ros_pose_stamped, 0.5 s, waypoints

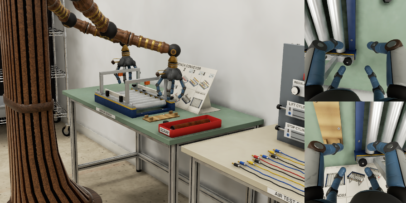R 718 -220 914, 0 12 -99, 71 70 9, 99, tips 0 -59 179, 59 0 179, 0 59 178, -59 0 179. L 719 295 913, 0 -12 -99, -70 71 -9, 100, tips 0 60 179, 59 0 179, 0 -60 179, -60 0 179. Base. Camera -933 -2466 1568, 54 80 -24, 83 -56 0
right_pose: {position: {x: 0.7179, y: -0.2202, z: 0.9142}, orientation: {x: -0.381, y: -0.923, z: -0.057, w: 0.024}}
right_gripper: {position: 0.0992}
right_thumb: {thumb_x: 0.0000, thumb_y: -0.0594, thumb_z: 0.1787}
right_index: {index_x: 0.0595, index_y: 0.0001, index_z: 0.1788}
right_middle: {middle_x: -0.0004, middle_y: 0.0595, middle_z: 0.1785}
right_ring: {ring_x: -0.0594, ring_y: 0.0003, ring_z: 0.1787}
left_pose: {position: {x: 0.7194, y: 0.2953, z: 0.9129}, orientation: {x: 0.380, y: -0.923, z: 0.057, w: 0.025}}
left_gripper: {position: 0.1000}
left_thumb: {thumb_x: 0.0000, thumb_y: 0.0596, thumb_z: 0.1788}
left_index: {index_x: 0.0594, index_y: 0.0002, index_z: 0.1788}
left_middle: {middle_x: 0.0001, middle_y: -0.0600, middle_z: 0.1790}
left_ring: {ring_x: -0.0596, ring_y: 0.0002, ring_z: 0.1790}
base: {forward: 0.0000, left: 0.0000, turn_left: 0.000}

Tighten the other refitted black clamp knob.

right_pose: {position: {x: 0.7406, y: -0.2077, z: 0.9049}, orientation: {x: -0.321, y: -0.944, z: -0.070, w: 0.023}}
right_gripper: {position: 0.0821}
right_thumb: {thumb_x: 0.0000, thumb_y: -0.0491, thumb_z: 0.1787}
right_index: {index_x: 0.0496, index_y: 0.0001, index_z: 0.1788}
right_middle: {middle_x: -0.0004, middle_y: 0.0516, middle_z: 0.1785}
right_ring: {ring_x: -0.0498, ring_y: 0.0003, ring_z: 0.1787}
left_pose: {position: {x: 0.7410, y: 0.2813, z: 0.9042}, orientation: {x: 0.401, y: -0.913, z: 0.070, w: 0.031}}
left_gripper: {position: 0.0810}
left_thumb: {thumb_x: 0.0000, thumb_y: 0.0493, thumb_z: 0.1788}
left_index: {index_x: 0.0496, index_y: 0.0002, index_z: 0.1788}
left_middle: {middle_x: 0.0001, middle_y: -0.0501, middle_z: 0.1790}
left_ring: {ring_x: -0.0497, ring_y: 0.0002, ring_z: 0.1790}
